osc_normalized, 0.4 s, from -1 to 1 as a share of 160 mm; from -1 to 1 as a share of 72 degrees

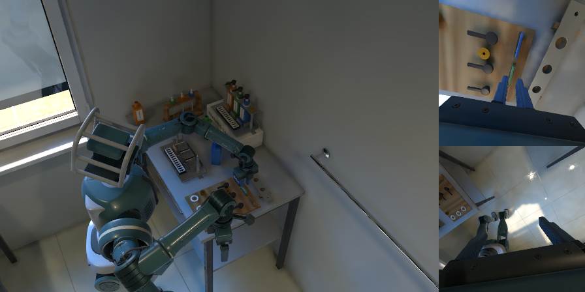R 362 -316 472, 0 0 -100, 0 -100 0, 110. L 572 214 75, 0 0 -100, 94 33 0, 18. Base. Camera 230 -1006 1640, 12 68 -72, 99 -16 1

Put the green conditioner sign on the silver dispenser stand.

[0.000, 0.000, 0.000, 0.000, 0.000, 0.000, -1.00, -0.006, -0.005, -0.164, 0.001, 0.006, -0.007, 0.68, 0.000, 0.000, 0.000]
